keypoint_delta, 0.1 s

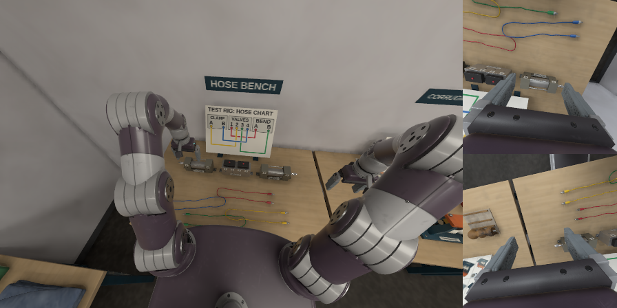R 445 571 280, 0 100 0, -99 0 12, 94. L -213 610 463, 0 100 0, -99 0 12, 94. Base. Camera 900, 0 78 62, 100 0 0

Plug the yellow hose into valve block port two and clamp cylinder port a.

R488520495459499496541499503 L519511495540499497460499501 B500500500
